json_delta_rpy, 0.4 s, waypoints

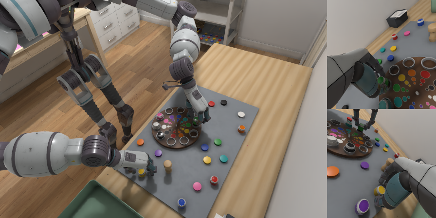R 598 -287 45, 1 0 -100, 82 58 1, 42, tips 21 26 153, 30 89 155, 6 89 155. L 676 49 76, 0 0 -100, -97 26 0, 23, tips 21 -35 153, 30 -79 155, 6 -78 154. Base. Camera 930 -486 846, -42 50 -76, 82 56 -8

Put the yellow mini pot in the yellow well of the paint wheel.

{"right": {"position": {"x": 0.5, "y": 0.2, "z": -4.0}, "grip": 0.21, "thumb": {"thumb_x": 0.1, "thumb_y": 7.9, "thumb_z": 0.0}, "index": {"index_x": 0.0, "index_y": -11.2, "index_z": 0.0}, "middle": {"middle_x": 0.0, "middle_y": -10.1, "middle_z": 0.0}}, "left": {"position": {"x": -1.6, "y": -0.1, "z": -10.0}, "rotation": {"roll": 0.0, "pitch": 0.0, "yaw": -0.1}, "grip": 0.08, "thumb": {"thumb_x": 1.9, "thumb_y": -17.4, "thumb_z": -3.9}, "index": {"index_x": -0.7, "index_y": 11.0, "index_z": -3.5}, "middle": {"middle_x": 0.4, "middle_y": 5.1, "middle_z": -2.0}}, "base": {"forward": -0.2, "left": -0.4, "turn_left": 0.0}}
